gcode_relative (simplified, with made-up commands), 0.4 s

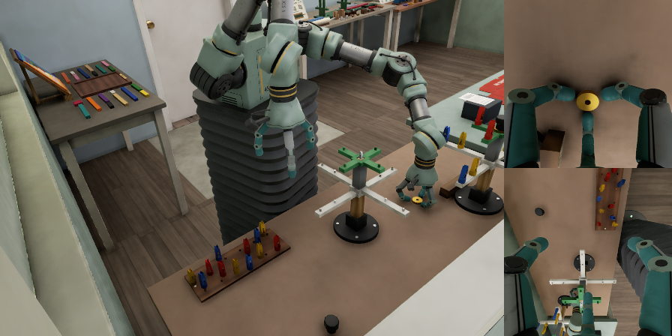R 370 -298 364, 0 0 -100, -71 71 0, 129, tips 0 -72 147, 63 36 146, -63 36 146. L 560 153 0, 0 0 -100, -88 -47 0, 42, tips 0 29 132, 25 -14 132, -25 -14 133. Base. Camera 833 -885 829, -59 59 -55, 75 65 -10

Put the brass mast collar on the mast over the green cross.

T1 G91 G1 X0.0 Y0.0 Z0.0 A0.0 B0.0 C0.0 S129.4
T2 G91 G1 X-0.3 Y0.5 Z-0.6 A0.0 B0.0 C0.0 S30.7
T2 M100 (thumb) 0.0 -5.9 1.0
T2 M100 (index) -4.3 2.1 0.9
T2 M100 (middle) 5.9 3.7 0.2
